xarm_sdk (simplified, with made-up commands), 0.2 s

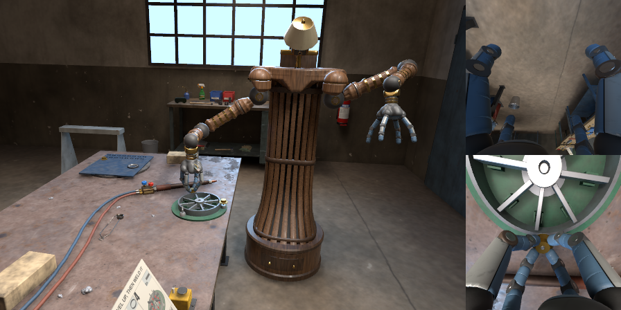R 606 -548 813, 0 0 -100, -16 -99 0, 24, tips 0 -21 178, 23 2 179, -2 22 179, -24 -2 179. L 550 480 1163, 32 4 -95, -75 61 -23, 195, tips 0 110 179, 110 0 179, 0 -110 179, -110 0 179. Base. Camera 2243 -30 1571, -94 -16 -31, -18 98 3
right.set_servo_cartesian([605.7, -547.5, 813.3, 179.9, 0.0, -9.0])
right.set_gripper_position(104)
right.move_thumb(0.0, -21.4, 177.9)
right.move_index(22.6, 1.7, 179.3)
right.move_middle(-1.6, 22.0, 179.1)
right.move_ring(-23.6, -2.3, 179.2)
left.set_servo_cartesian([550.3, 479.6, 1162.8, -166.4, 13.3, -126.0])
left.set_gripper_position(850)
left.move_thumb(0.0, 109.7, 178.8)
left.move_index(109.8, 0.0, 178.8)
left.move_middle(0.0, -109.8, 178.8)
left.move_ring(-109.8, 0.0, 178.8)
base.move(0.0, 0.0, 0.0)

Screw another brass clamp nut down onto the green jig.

right.set_servo_cartesian([605.0, -547.2, 811.8, 179.9, 0.0, -33.2])
right.set_gripper_position(39)
right.move_thumb(0.0, -7.9, 170.2)
right.move_index(-0.5, 0.3, 166.3)
right.move_middle(0.5, -0.9, 165.9)
right.move_ring(-0.3, 0.0, 165.7)
left.set_servo_cartesian([550.5, 479.6, 1162.8, -166.4, 13.3, -126.0])
base.move(0.2, 0.0, 0.0)
